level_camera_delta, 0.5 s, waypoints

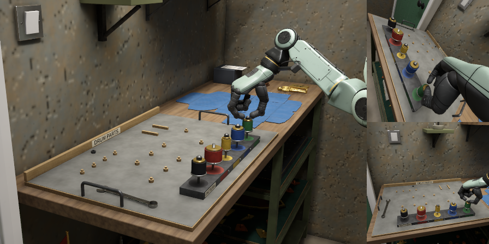R 199 419 1316, 0 100 0, -99 0 -15, 5, tips 21 38 129, 24 72 131, 8 52 89, -14 48 79. Base. Camera 514, 0 31 95, 100 -1 0

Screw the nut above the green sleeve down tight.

R504502504500500500497t501503500i499500500m500500500r500500500 B500500501
